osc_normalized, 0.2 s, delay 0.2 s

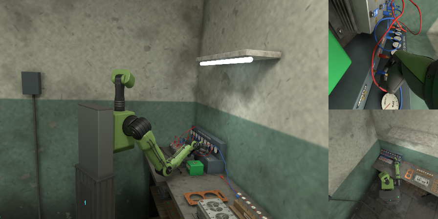R 722 -231 936, 67 -60 -44, 69 72 7, 1, tips 18 35 106, 18 57 108, 7 45 63, -10 43 56. Base. Camera -678 -1056 1513, 72 68 -16, 69 -72 5

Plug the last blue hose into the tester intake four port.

[-0.004, -0.001, -0.026, 0.068, 0.068, -0.028, 0.99, 0.003, 0.013, -0.015, 0.000, -0.012, -0.011, 0.000, 0.000, 0.000, 0.000, 0.000, 0.000, 0.000, 0.000, 0.000]
